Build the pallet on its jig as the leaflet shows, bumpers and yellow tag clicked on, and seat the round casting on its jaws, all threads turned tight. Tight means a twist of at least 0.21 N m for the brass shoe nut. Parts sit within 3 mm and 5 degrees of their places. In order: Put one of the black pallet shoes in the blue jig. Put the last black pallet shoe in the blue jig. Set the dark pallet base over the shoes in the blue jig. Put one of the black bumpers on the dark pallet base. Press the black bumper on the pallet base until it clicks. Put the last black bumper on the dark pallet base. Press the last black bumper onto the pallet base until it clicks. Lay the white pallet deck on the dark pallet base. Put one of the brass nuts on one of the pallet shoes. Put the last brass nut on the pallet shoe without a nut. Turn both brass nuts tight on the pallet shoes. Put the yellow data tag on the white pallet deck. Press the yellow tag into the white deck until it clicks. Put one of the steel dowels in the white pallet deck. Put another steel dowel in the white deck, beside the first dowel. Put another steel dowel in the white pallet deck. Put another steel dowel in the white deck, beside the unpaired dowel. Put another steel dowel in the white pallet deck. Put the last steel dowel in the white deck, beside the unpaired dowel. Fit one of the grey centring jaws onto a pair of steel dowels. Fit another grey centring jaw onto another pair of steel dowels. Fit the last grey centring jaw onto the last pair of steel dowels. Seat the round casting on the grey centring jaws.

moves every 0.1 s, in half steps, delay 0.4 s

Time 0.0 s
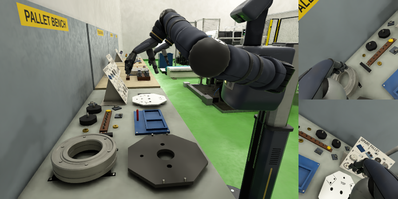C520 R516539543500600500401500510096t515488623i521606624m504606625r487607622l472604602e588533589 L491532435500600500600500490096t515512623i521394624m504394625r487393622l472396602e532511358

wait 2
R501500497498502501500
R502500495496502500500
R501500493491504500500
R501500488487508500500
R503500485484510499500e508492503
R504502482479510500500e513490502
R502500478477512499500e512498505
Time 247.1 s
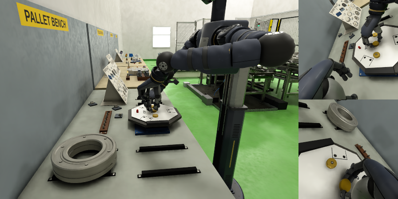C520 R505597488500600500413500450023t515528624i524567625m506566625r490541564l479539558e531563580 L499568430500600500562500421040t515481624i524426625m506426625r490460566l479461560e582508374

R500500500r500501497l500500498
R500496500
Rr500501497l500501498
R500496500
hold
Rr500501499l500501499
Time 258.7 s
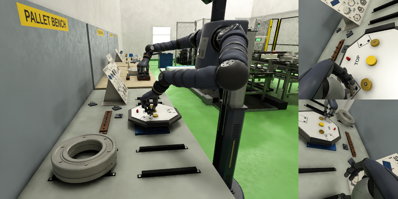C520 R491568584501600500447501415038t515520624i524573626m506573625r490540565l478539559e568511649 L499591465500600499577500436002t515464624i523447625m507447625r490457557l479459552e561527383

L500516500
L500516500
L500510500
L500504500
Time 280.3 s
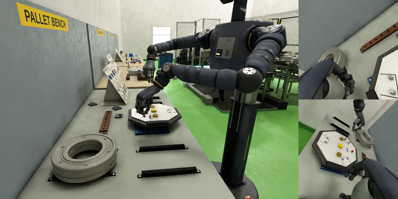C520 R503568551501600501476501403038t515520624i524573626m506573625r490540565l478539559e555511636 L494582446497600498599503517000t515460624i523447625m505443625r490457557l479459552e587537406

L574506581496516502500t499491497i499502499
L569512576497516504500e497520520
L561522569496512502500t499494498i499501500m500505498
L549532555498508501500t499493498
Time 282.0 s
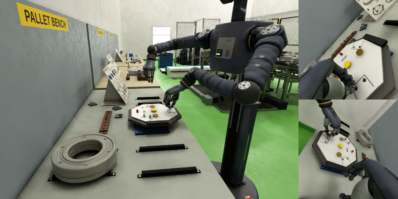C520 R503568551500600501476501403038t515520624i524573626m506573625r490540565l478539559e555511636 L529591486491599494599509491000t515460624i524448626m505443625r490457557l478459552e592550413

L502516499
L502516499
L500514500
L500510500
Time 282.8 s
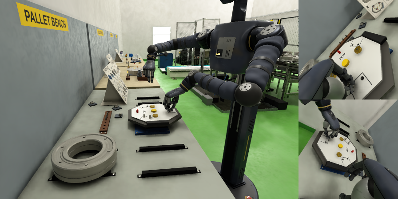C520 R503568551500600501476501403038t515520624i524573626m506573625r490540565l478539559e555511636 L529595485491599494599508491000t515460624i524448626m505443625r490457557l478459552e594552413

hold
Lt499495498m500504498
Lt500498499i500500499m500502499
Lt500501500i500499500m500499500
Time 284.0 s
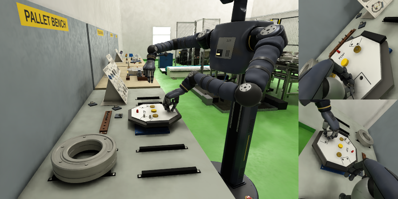C520 R503568551501600501476501403038t515520624i524573626m506573625r490540565l478539559e555511636 L529596485491599494599508491007t515463624i524445625m505439625r490457557l478459552e594552413

Lr500500502l500499503
Lr500500502l501500502
Lr500500502l501500501
Lr500500502l501500501
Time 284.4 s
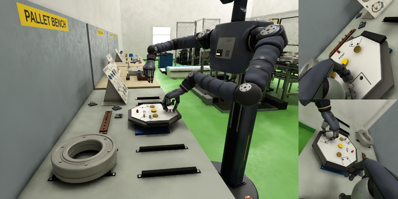C520 R503568551501600501476501403038t515520624i524573626m506573625r490540565l478539559e555511636 L529596485491599494599509491024t515471624i524433625m506432625r490460561l478461556e594552413

Lr500500502l500500501
L500492500r500500502
L502482499e493488495
L504464491500502500500e493478486
L509446477499504498500e499470473
L515436456499508498500e513460452
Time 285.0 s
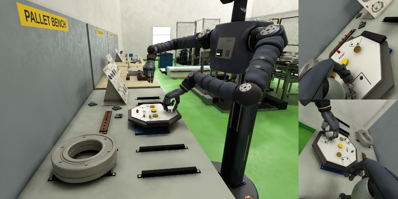C520 R503568551501600501476501403038t515520624i524573626m506573625r490540565l478539559e555511636 L529596485491599494599509491023t515472624i524434625m507434625r490460565l479460559e594552413

L523432436501510497500e531448434
L529434422501512497500e549442425
L531438416501516497500e562436425
L531442414502518495500
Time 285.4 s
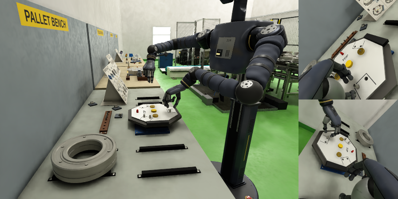C520 R503568551501600500476501403038t515520624i524573626m506573625r490540565l478539559e555511636 L530588483491599494599508490023t515472624i524434625m507434625r490460566l479461560e593548410

L531442414502518495500
L531444414502518495500
L533446413502518495500
L532448411502518495500
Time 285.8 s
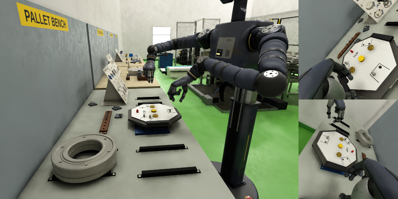C520 R503568551501600500476501403038t515520624i524573626m506573625r490540565l478539559e555511636 L536574467492600495598507480023t515472624i524434625m507434625r490460566l479461560e603536394

L532448411502520495500
L532448411503520496500
L531450409503518496500
L532450411502516495500
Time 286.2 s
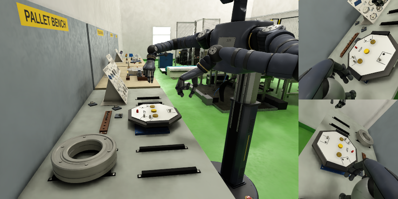C520 R503568551501600500476501403038t515520624i524573626m506573625r490540565l478539559e555511636 L543562448495600497594504467023t515472624i524434625m507434625r490460566l479461560e623521382

L533452413502514495500
L531456421501512497500
L526464432501510497500
L518474452501506497500
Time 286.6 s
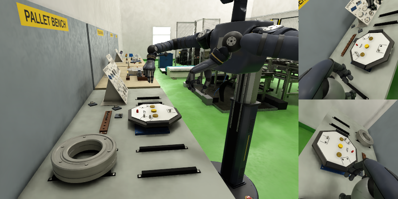C520 R503568551501600500476501403038t515520624i524573626m506573625r490540565l478539559e555511636 L551550428497600499589502454023t515472624i524434625m507434625r490460566l479461560e642509378

L511484469499504498500
L505492484
L502498495500500500500
L500500500
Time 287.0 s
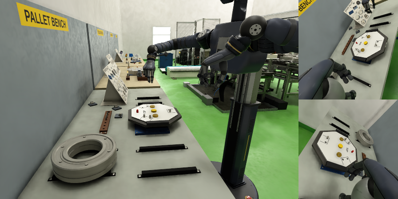C520 R503568551500600501476501403038t515520624i524573626m506573625r490540565l478539559e555511636 L558540411500600500584501446023t515472624i524434625m507434625r490460566l479461560e653504379

hold
hold
R500506500e500506500 L500506500e500502500
R500518500e500518500 L500518500e500516500
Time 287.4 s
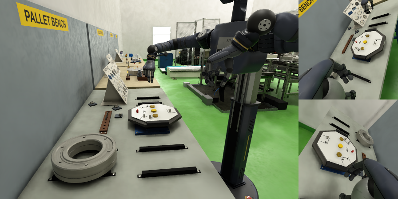C520 R503568551501600501476501403038t515520624i524573626m506573625r490540565l478539559e555511636 L559538407500600500583500444023t515472624i524434625m507434625r490460566l479461560e655503380

R500532500e500532500 L500532500e500532500
R500544500e500540500 L500544500e500540500
R500550500e500542500 L500550500e500540500
R500546500e500542500 L500546500e500540500
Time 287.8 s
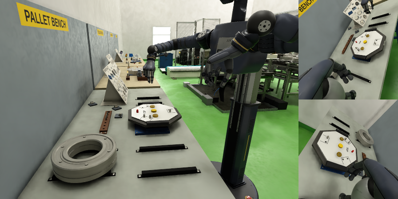C520 R503569551500600501476501403038t515520624i524573626m506573625r490540565l478539559e555511636 L559539407500600500583500445023t515472624i524434625m507434625r490460566l479461560e655504380

R500542500e500542500 L500542500e500540500
R500540500e500542500 L500540500e500540500
R500542500e500542500 L500540500e500542500
R500542500e500542500 L500542500e500542500
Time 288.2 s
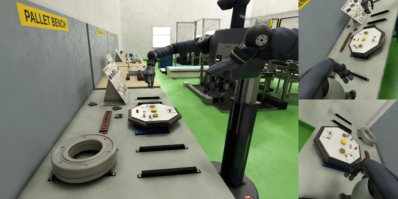C520 R503579551501600501476501403038t515520624i524573626m506573625r490540565l478539559e555519636 L559549407500600500583500444023t515472624i524434625m507434625r490460566l479461560e655511380

R500538500e500540500 L500540500e500542500
R500540500e500540500 L501540502e500542500
R502538499e500540500 L501538502e500540500
R502530499e501538502 L500528500e497538499
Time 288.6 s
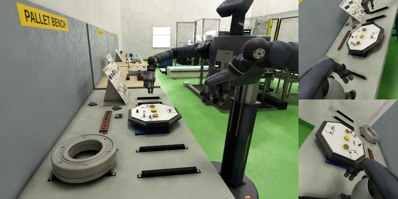C520 R503588551501600501476501403038t515520624i524573626m506573625r490540565l478539559e555529636 L559558407500600500583500445023t515472624i524434625m507434625r490460566l479461560e655521380

R500516500e501526502 L500516500e498526501
L500504500
hold
hold
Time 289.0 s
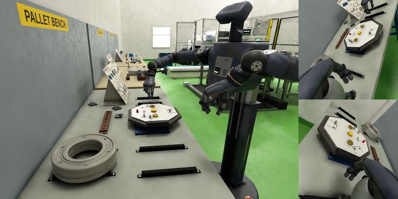C520 R503597551501600501476501403038t515520624i524573626m506573625r490540565l478539559e555538636 L559567407500600500583500445023t515472624i524434625m507434625r490460566l479461560e655530380

hold
R500500500t500501500i500498500m500499500
R494492497500502500500t500505500i500494500m500495500
R486484491500506500500i500494500
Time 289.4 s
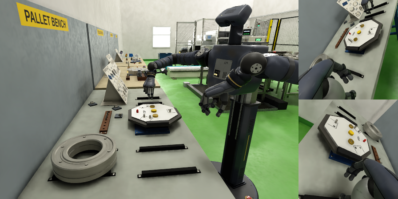C520 R503598551500600500476501403038t515520624i524573626m506573625r490540565l478539559e555541636 L559568407500600500583500445023t515472624i524434625m507434625r490460566l479461560e655533380

R468478478500512500500t500505500m500495500
R448474466500518500500t500502500i500498500m500498500
R429478456500526500500t501508498i499495498m500495498r500500499l501500499
R417484449501532502500t500502499i500498499m500498499r500500501l501500500
R409490444501538502500t500500501i500501500m500501500
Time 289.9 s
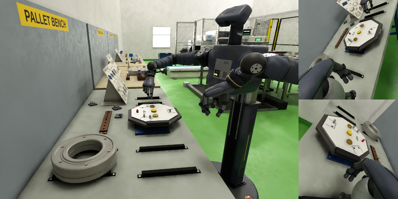C520 R502596550500600501474501403030t515524624i524569626m506569626r490540565l478539559e554542636 L559568407500600500583500445023t515472624i524434625m507434625r490460566l479461560e655533380

R409494442501542502500t499497501m500502501l500500501
R409496442499546503500t500498501
R409498442499548503500
R409502442501546502500e447510412
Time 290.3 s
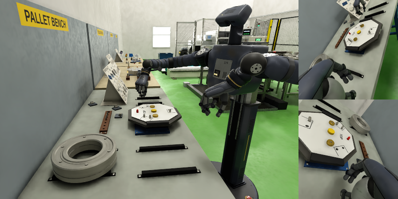C520 R487591541501600501456501410019t516530623i523564624m506565624r490540565l479539559e544550626 L559568407500600500583500445023t515472624i524434625m507434625r490460566l479461560e655533380

R409504442501546502500e451504406
R409506442501544502500e456500399
R409510444501540502500
R413514446500536504500
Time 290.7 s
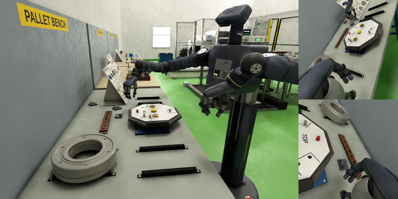C520 R467590528501600500429501430025t515527624i524567625m506567625r490540566l479539560e531556608 L559568407500600500583500445023t515472624i524434625m507434625r490460566l479461560e655533380

R422520451500530504500
R443526464502522504500
R461528478501514502500
R478522489499508503500
